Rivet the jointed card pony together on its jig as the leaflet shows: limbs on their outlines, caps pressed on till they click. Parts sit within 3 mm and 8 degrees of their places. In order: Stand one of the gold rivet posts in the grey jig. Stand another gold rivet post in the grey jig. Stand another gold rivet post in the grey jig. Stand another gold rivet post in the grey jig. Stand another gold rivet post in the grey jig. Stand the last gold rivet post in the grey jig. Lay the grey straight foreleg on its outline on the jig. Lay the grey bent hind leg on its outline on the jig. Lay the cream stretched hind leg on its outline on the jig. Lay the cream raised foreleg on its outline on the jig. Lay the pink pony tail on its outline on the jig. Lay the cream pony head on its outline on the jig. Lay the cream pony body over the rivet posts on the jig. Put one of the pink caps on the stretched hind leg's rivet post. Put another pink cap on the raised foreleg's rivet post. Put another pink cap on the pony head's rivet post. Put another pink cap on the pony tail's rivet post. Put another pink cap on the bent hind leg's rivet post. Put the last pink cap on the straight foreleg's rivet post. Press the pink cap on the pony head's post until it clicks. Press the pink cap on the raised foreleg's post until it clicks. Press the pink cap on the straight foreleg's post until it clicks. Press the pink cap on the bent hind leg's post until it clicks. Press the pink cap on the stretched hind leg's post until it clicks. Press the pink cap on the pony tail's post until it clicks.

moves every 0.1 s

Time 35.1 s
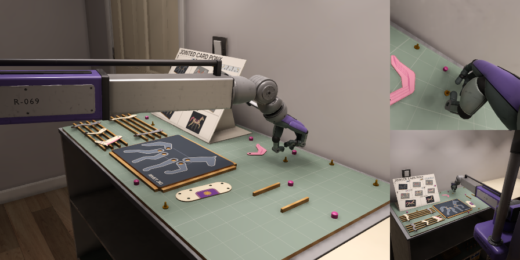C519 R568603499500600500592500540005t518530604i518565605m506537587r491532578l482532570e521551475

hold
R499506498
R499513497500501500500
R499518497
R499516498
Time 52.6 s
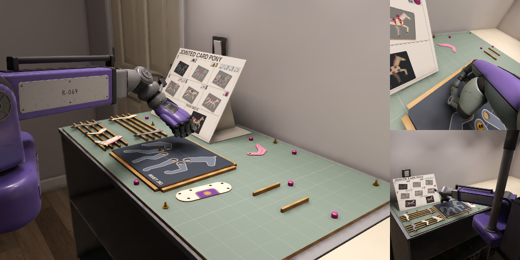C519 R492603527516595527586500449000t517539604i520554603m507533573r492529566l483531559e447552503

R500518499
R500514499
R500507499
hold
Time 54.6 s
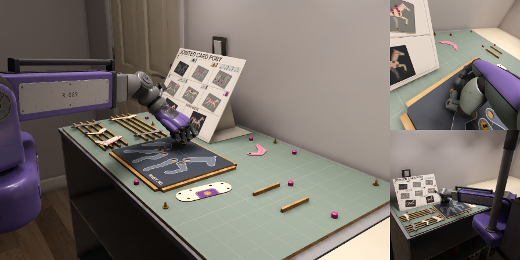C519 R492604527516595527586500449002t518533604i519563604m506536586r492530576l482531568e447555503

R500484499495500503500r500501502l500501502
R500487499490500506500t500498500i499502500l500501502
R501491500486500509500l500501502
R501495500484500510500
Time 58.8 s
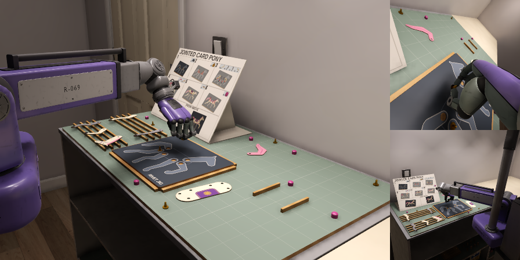C519 R491599510501600501569500428000t518537604i519558604m507534578r492529571l483531563e456547505

R497505441499529501500i500495498m500499499r500500497l501500499
R498506451499524501500m500499497l501500498
R498506463499518500500i501495497m500499497r500500496l501500498
R499504479499510500500t500504497i501495497m500500497l500500498
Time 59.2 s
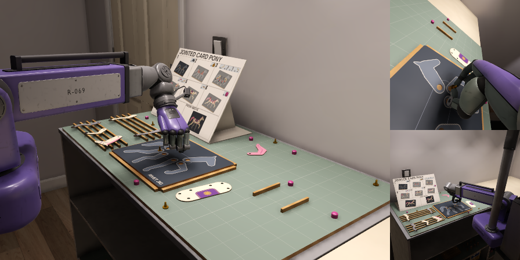C519 R490601491500600501543501410000t518536604i519558604m507533576r492529569l483531561e460549494

R499502490m500500498r500500496
Rm500500498
R500499499
hold
hold
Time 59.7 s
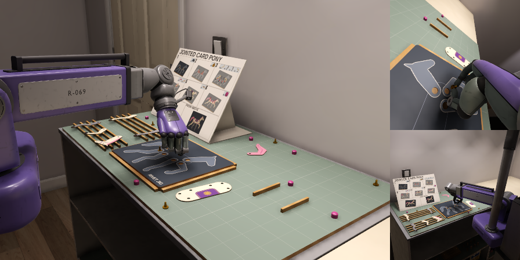C519 R490602489500600500540500408000t518536604i519558604m507533573r492529566l483531559e460549493

R500508499
R500516499
R500519499
R500514499
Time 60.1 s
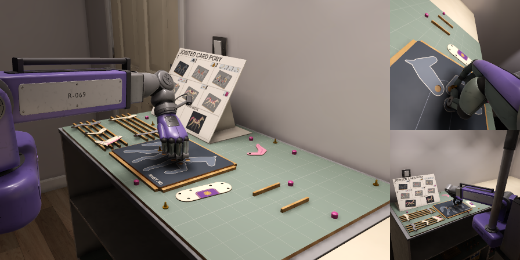C519 R490607489500600500540500408000t518536604i519558604m507533573r492529566l483531559e460553493

R500507499
hold
hold
hold
Rt500502499i500498499
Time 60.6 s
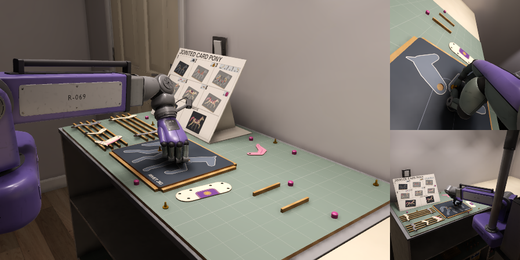C519 R490609489500600500540500408000t518536604i519558604m507533573r492529566l483531559e460555493

Rt500499500i500499500r500500501
Ri500501500r500500501
Rt500499500r500500499
Rt500499500i500502500r500500499
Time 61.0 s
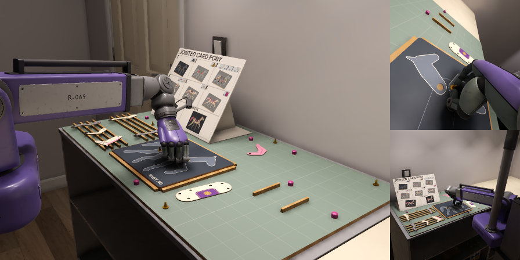C519 R490609489500600500540500408000t518535604i519558604m507533573r493529567l483531560e460555493

Rt500497500i499504501m500500504r500500503l500500503
Rt500494501i499506501m500500506r499502505l500500505
Rt500496501i499505501m500501504r499501505l500500504
Rt500498500i499504501m500501503r499502505l500500505
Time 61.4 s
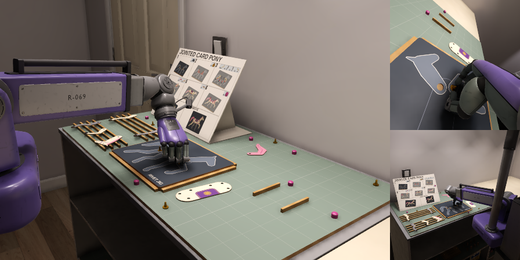C519 R490608489500600500540500408003t518530605i518563605m507533578r492530572l482531564e460555493

Rt500500499i500503501m500501503l500500505
R500498499m500501503r500501503
R500495499i500503500m500501503r500500502l500501502
R500490499i500501500m500501503l500501502
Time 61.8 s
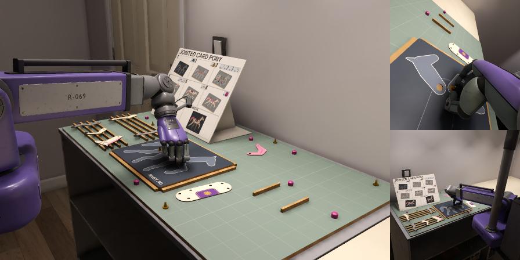C519 R490607489500600500540500408005t518530604i518566605m507535582r492531577l482531568e460554493

R500485499i500499500m499502505r500500501l500501502
R504484501500496500500t500503500i500496500r500500501l500501502
R510486504499489501500t500506498i500495498m500501502r500500499l501500501
R517489509499481502500t500501500i500499500m500500501r499500500l500500501
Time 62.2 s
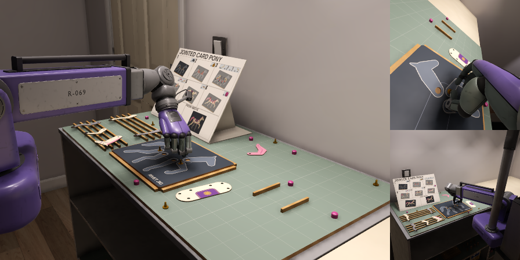C519 R492602490499600499547500412000t518534603i518562604m506536586r492532578l482532570e461550493

R523491513498474503500t500501499i501497498
R527493516498469503500t501506497i502491496m500499497r500499497l501500498
R529496516497467503500t500499500i500499500m500500501r501500500l501501501
R529498517497466502500t500498502i499503502r500500501
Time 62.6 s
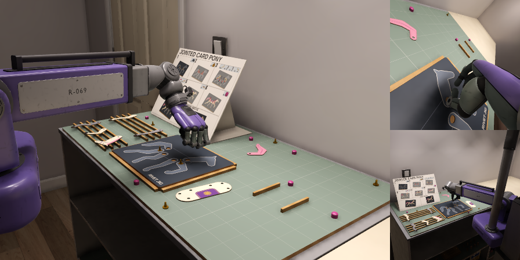C519 R502600496495600495577500437000t518536602i519559603m506536586r492531577l482532569e464548494

R528499516497467502500m500501502r500500501
R528499517497467501500l500500501
R528499517497467501500
R529499517497466500500
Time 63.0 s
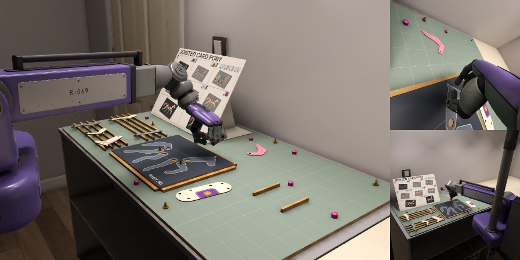C519 R512600503496599488597500474001t518534604i518562605m506537587r491531578l482532571e469548494

R528500517496465500500
R528500517496466500500
R528500517496466499500
R528499517497466499500
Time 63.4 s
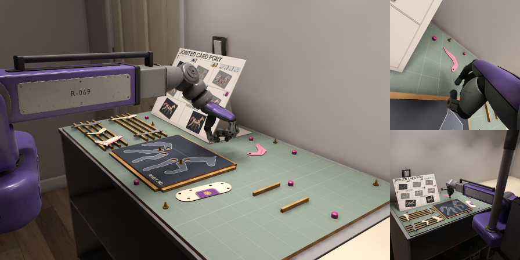C519 R523600510503598481598501518001t518534604i518562605m506537587r491531578l482532571e476548492

R528499516497466498500
R528499516497466498500
R527500515497467497500
R527500516498467497500
